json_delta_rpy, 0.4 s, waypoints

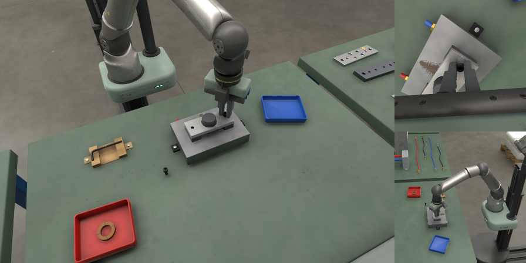R 575 217 946, 0 1 -100, 77 64 0, 12. Camera 990 -28 1443, -59 22 -77, 39 92 -4

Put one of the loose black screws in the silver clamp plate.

{"arm": {"position": {"x": 1.2, "y": -0.8, "z": 0.0}, "rotation": {"roll": -0.3, "pitch": 0.0, "yaw": -47.9}, "grip": 0.00}}
